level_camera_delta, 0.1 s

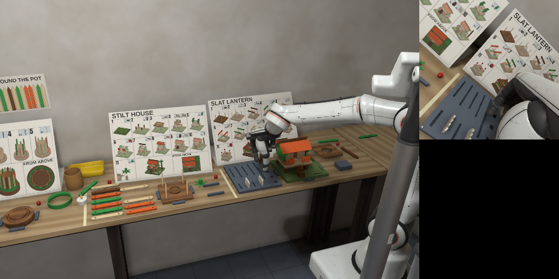R 202 759 1244, 9 100 3, -28 0 96, 35, tips 21 27 177, 21 105 178, 9 62 105, -14 57 94, -30 55 84. Base. Camera 871, 0 46 89, 100 1 0

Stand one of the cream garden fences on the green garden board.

R501504500500500500499t500499500i500500500m499500500r500500500l500500500
